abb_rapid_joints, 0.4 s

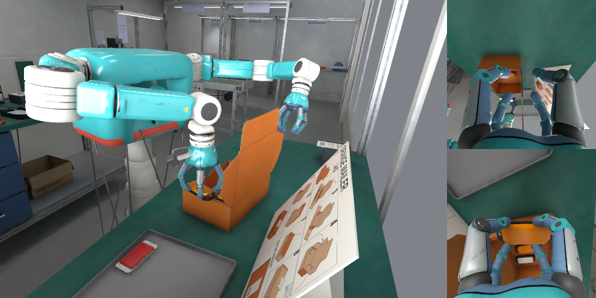R joints 83 49 -79 98 90 -81 -60, 475 -175 118, 0 0 -100, -57 82 0, 52, tips 0 -32 122, 33 0 122, 0 33 122, -34 0 122. L joints 77 56 -60 79 108 -80 -96, 549 211 208, 1 -44 -90, 70 65 -31, 50, tips 0 32 123, 32 0 123, 0 -32 123, -32 0 123. Torso joints 417. Base. Camera 857 -648 475, -52 77 -37, 82 57 5
T_ROB_R: MoveAbsJ [82.5,49.1,-78.7,97.6,90.1,-81.5,-60.1], vmax, fine, tool0;
T_ROB_R: g_MoveTo 51.7;
T_ROB_R: Set_thumb [0.0,-32.0,122.2];
T_ROB_R: Set_index [32.9,0.0,122.4];
T_ROB_R: Set_middle [0.0,33.1,122.5];
T_ROB_R: Set_ring [-33.9,0.0,122.4];
T_ROB_L: MoveAbsJ [76.9,55.9,-60.4,79.1,107.9,-79.9,-96.1], vmax, fine, tool0;
T_ROB_L: g_MoveTo 50.3;
T_ROB_L: Set_thumb [0.0,31.8,122.8];
T_ROB_L: Set_index [32.0,0.0,122.8];
T_ROB_L: Set_middle [0.0,-31.9,123.0];
T_ROB_L: Set_ring [-31.8,0.0,123.2];
Set_torso [416.8];
Set_base [0.0,0.0,0.0];

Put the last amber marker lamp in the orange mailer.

T_ROB_R: MoveAbsJ [82.5,35.3,-81.0,89.5,86.6,-79.3,-65.6], vmax, fine, tool0;
T_ROB_R: g_MoveTo 36.8;
T_ROB_R: Set_thumb [0.0,-22.4,119.2];
T_ROB_R: Set_index [18.3,0.0,118.1];
T_ROB_R: Set_middle [0.0,18.4,118.1];
T_ROB_R: Set_ring [-19.3,0.0,118.2];
T_ROB_L: MoveAbsJ [77.3,55.9,-60.3,79.1,108.0,-80.3,-95.8], vmax, fine, tool0;
T_ROB_L: g_MoveTo 50.2;
T_ROB_L: Set_thumb [0.0,32.2,122.8];
T_ROB_L: Set_index [31.2,0.0,122.4];
T_ROB_L: Set_middle [0.0,-32.3,123.0];
T_ROB_L: Set_ring [-31.9,0.0,123.2];
Set_torso [413.3];
